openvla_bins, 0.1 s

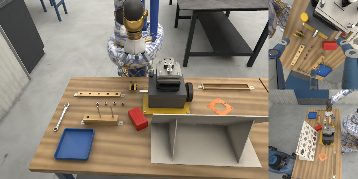R 8 -99 796, 5 72 70, -5 70 -71, 140, tips 0 -78 146, 67 39 146, -67 39 146. Base. Camera 1450, -4 -71 -70

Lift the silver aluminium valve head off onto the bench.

133 122 124 128 128 128 252 128 128 128 128 128 128 128 128 128 128 128 128
